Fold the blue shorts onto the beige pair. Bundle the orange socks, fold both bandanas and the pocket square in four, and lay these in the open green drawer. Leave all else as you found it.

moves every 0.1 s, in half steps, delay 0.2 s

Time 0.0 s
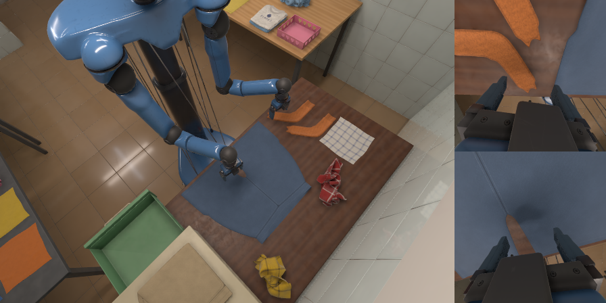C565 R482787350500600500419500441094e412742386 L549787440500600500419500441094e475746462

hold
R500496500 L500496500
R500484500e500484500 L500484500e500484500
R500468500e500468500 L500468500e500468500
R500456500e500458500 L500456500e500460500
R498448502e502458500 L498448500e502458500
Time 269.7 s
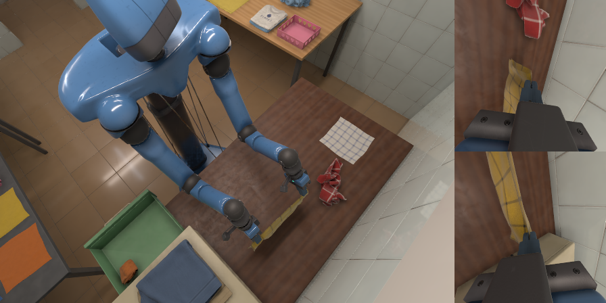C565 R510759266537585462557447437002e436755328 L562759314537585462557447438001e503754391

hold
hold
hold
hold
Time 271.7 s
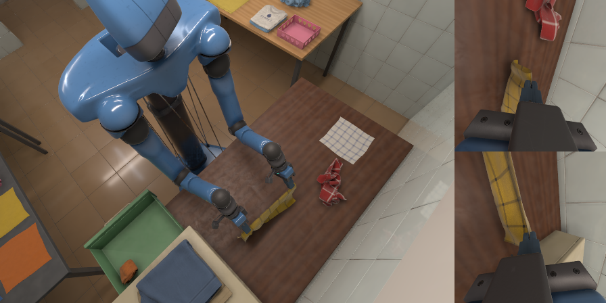C565 R498770278543579456553439442002e418767343 L550770327543579456552439441001e488766409

R470526532496500496500 L468526530496500496500
R470526530496500496500 L470526530498500496500
R470528528496500496500 L472528530496500496500
R470528528496500496500 L472528530496500496500
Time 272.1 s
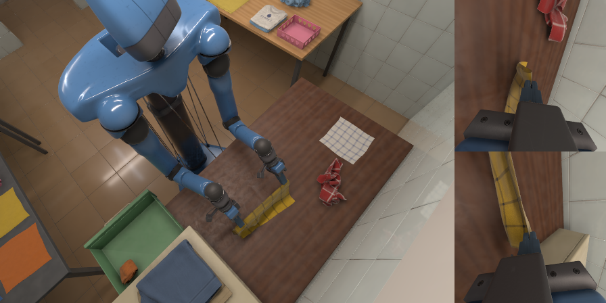C565 R491775285545576453551435444002e406770351 L543776334545576454550435443001e480770421

R470528530496500496500 L472528530496500496500
R472530528498500496500 L472530528498500496500
R472532528498500496500 L472532528498500496500
R472532528 L474532528
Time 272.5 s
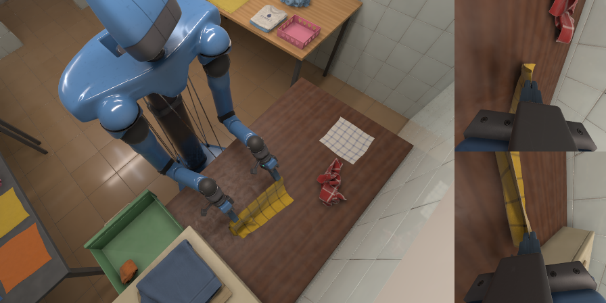C565 R484782291548573452549432446002e395771359 L537782340547574452549432445001e473771432

R474532526498500498500 L474532528498500498500
R474532526496500498500 L474532528496500496500
R472534528496500496500 L474534528
R472532528 L474532528496500498500
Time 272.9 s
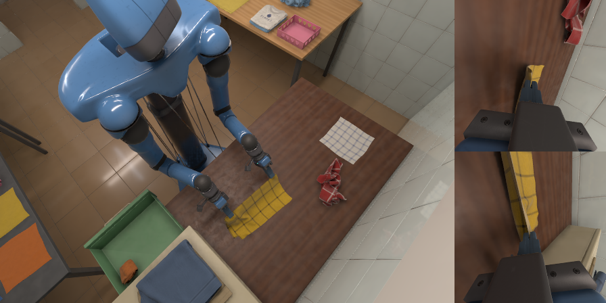C565 R479789297549572450548430447002e384770365 L531789346549571450547430446001e467770444

R474532526498500496500 L474532528498500496500
R474534526 L474532528498498496500
R472534526498500498500 L474534526
R472532528498500498500 L472534528498500498500
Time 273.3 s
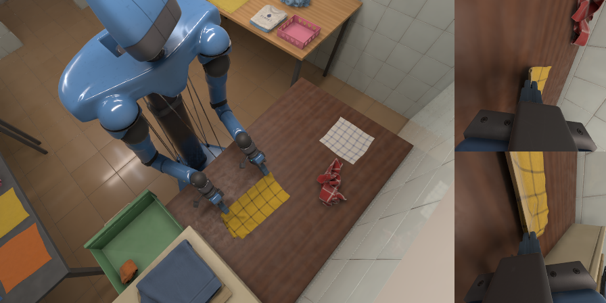C565 R473796303551569449546428448002e373767370 L525796352551569449546428448001e463768454

R472530526496500498500 L474530528496500496500
R477524522 L480524523
R485518517498500498500 L485518515
R493510509 L492510507
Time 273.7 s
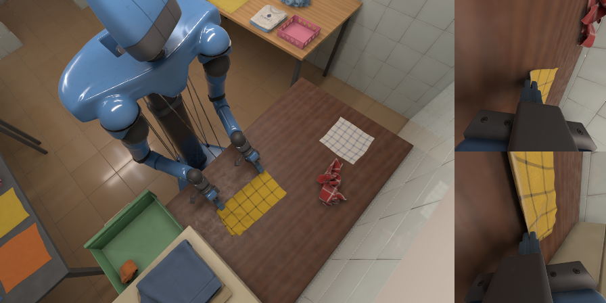C565 R467803309551568447546426450002e364764373 L520803358552567447544426449001e461765464

hold
hold
hold
hold
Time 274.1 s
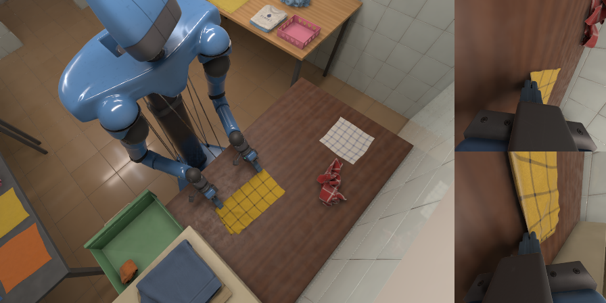C565 R466804310552567447545426450002e362763373 L519804359552567447545426449001e461765465

hold
hold
R498500498
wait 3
R502496498500500500510 L502496500500500498510
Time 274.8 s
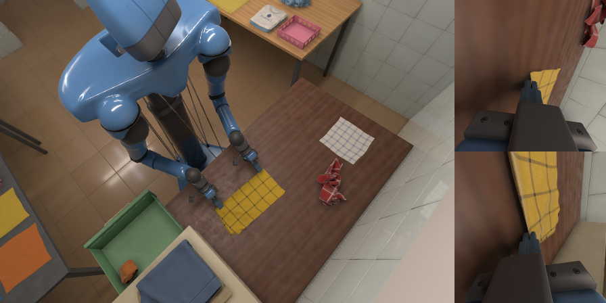C565 R466804310552567447545426450002e362763373 L519804359552567447545426449001e461765465

R504494496500500500514 L504494498500500498514
R504492496 L506494496500500500500
R504494496 L506494496
R502496498
L500496500
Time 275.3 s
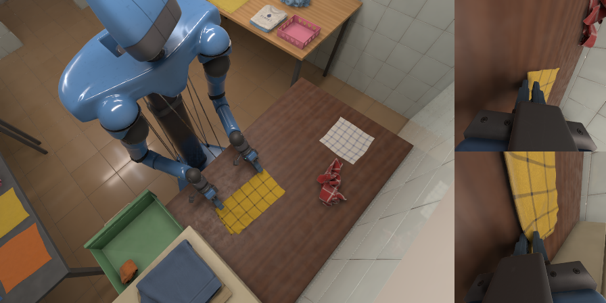C565 R467803309552567447545426450016e363764373 L520803358552567447544426449015e461765464

R496492504 L494492504
R491486511 L489488509
R487484513 L487484513
R487484513 L487482515
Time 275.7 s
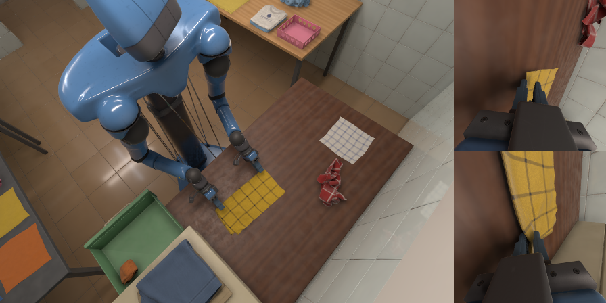C565 R466802309552567447545426450016e362763373 L519802358552567447544426449015e461765465

R487482513 L487482513
R487484513 L489484511
R492490507 L492490507
hold
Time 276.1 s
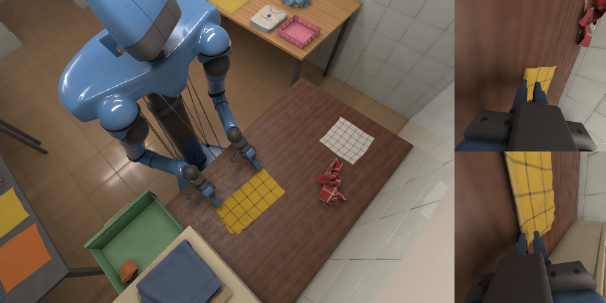C565 R463798312552567447545426450016e358761373 L516798361552567447544426449015e462763469

hold
hold
hold
R500498502
R500492502 L500494500
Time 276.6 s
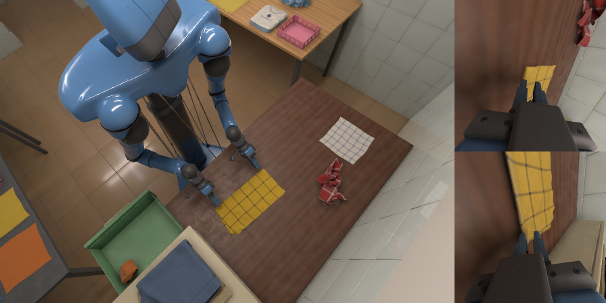C565 R463797313552567447545426450016e358761373 L516797362552567447544426449015e462763469

R500484500e500484500 L500482500e498484500
R500472500e500468500 L500472500e498468500
R500462500e500460500 L500464500e498458500
R500454500e500460500 L500454502e498458500
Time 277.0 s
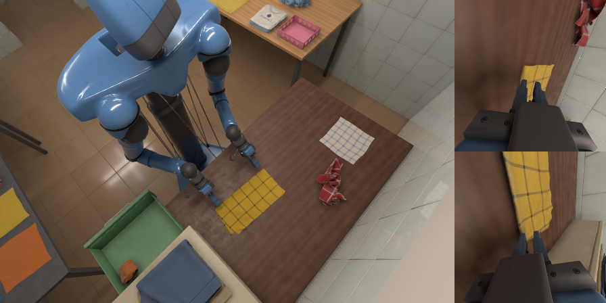C565 R463794313552567447545426450016e358758373 L516794362552567447544426449015e462760469

R500448500e500460500 L500446500e500458500
R500452500e500460500 L500450500e500460500
R500460500e500460500 L500460500e500460500
R500462500e500460500 L500462500e498460500
